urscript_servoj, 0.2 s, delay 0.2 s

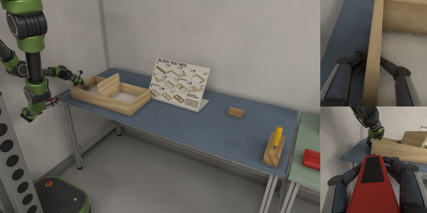R joints -77 11 42 -117 -42 -146, 383 198 52, 100 0 -5, 1 -97 26, 35, tips 0 -26 144, 12 26 146, -12 26 146. L joints 5 19 54 57 -51 42, 700 202 27, 66 4 -75, 4 -100 -2, 8, tips 0 11 144, 12 -14 146, -12 -14 146. Torso joints 697. Base. Camera -564 -1234 905, 74 44 -50, 51 -86 -1
servoj([-1.3460, 0.1934, 0.7306, -2.0394, -0.7348, -2.5520]) # right
rq_move(185) # right
set_thumb([0.000, -0.026, 0.144]) # right
set_index([0.012, 0.026, 0.146]) # right
set_middle([-0.012, 0.026, 0.146]) # right
servoj([0.0882, 0.3292, 0.9341, 0.9997, -0.8865, 0.7281]) # left
rq_move(239) # left
set_thumb([0.000, 0.011, 0.144]) # left
set_index([0.012, -0.014, 0.146]) # left
set_middle([-0.012, -0.014, 0.146]) # left
set_torso([0.697])
set_base([0.000, 0.000, 0.0000])

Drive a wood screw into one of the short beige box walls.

servoj([-1.3403, 0.1978, 0.7251, -2.0445, -0.7298, -2.5475]) # right
rq_move(215) # right
set_thumb([0.000, 0.013, 0.124]) # right
set_index([0.012, -0.009, 0.130]) # right
set_middle([-0.012, -0.008, 0.133]) # right
servoj([0.0865, 0.3262, 0.9165, 1.0197, -0.8621, 0.6929]) # left
rq_move(255) # left
set_thumb([0.000, -0.024, 0.118]) # left
set_index([0.012, 0.018, 0.129]) # left
set_middle([-0.012, 0.018, 0.128]) # left
set_base([0.000, 0.000, 0.0003])
